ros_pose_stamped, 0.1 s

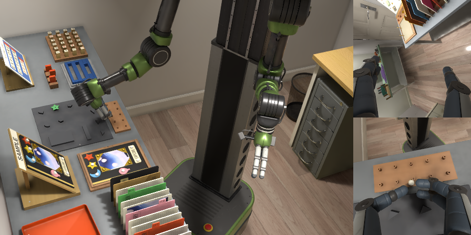R 304 -390 23, -44 28 -86, 57 82 -2, 14, tips 0 -16 130, 12 15 131, -12 15 130. L 404 373 280, 69 32 -65, -59 -28 -76, 126, tips 0 75 145, 12 -74 147, -12 -74 147. Base. Camera 1414 688 1434, -62 -40 -68, -60 80 8
right_pose: {position: {x: 0.3043, y: -0.3900, z: 0.0225}, orientation: {x: -0.291, y: -0.919, z: -0.068, w: 0.258}}
right_gripper: {position: 0.0140}
right_thumb: {thumb_x: 0.0000, thumb_y: -0.0162, thumb_z: 0.1298}
right_index: {index_x: 0.0115, index_y: 0.0149, index_z: 0.1311}
right_middle: {middle_x: -0.0115, middle_y: 0.0150, middle_z: 0.1304}
left_pose: {position: {x: 0.4045, y: 0.3730, z: 0.2796}, orientation: {x: -0.766, y: 0.489, z: -0.226, w: 0.352}}
left_gripper: {position: 0.1261}
left_thumb: {thumb_x: 0.0000, thumb_y: 0.0752, thumb_z: 0.1454}
left_index: {index_x: 0.0115, index_y: -0.0741, index_z: 0.1465}
left_middle: {middle_x: -0.0115, middle_y: -0.0741, middle_z: 0.1465}
base: {forward: 0.0000, left: 0.0000, turn_left: 0.000}

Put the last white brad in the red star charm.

right_pose: {position: {x: 0.3030, y: -0.3908, z: 0.0210}, orientation: {x: -0.292, y: -0.919, z: -0.065, w: 0.257}}
right_gripper: {position: 0.0141}
right_thumb: {thumb_x: 0.0000, thumb_y: -0.0159, thumb_z: 0.1300}
right_index: {index_x: 0.0115, index_y: 0.0141, index_z: 0.1310}
right_middle: {middle_x: -0.0115, middle_y: 0.0150, middle_z: 0.1313}
left_pose: {position: {x: 0.4038, y: 0.3733, z: 0.2798}, orientation: {x: -0.766, y: 0.488, z: -0.227, w: 0.352}}
base: {forward: 0.0000, left: 0.0001, turn_left: 0.000}
